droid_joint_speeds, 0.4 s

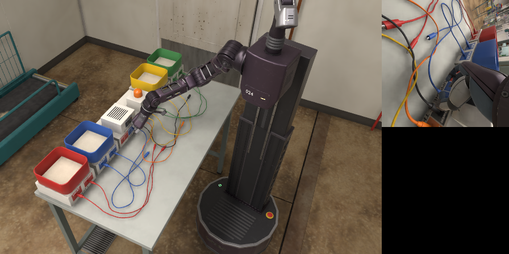R joints -22 35 26 89 35 -53 -36, 294 -515 55, -17 -41 -90, 97 10 -23, 16, tips 14 19 91, 14 60 92, 6 36 62, -9 34 55, -18 33 50. Torso joints 839. Base. Camera 1134 377 1262, -59 -40 -70, -59 80 4

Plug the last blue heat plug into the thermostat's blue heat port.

[0.38, -0.50, 0.01, 0.34, -1.18, -0.54, 0.98, 0.80, 0.000, 0.000, 0.000, 0.000, 0.000, 0.000, 0.000, 0.000, 0.000, 0.000, 0.000, 0.000, 0.000, 0.000, 0.000, 0.000, 0.000, 0.000, 0.000]
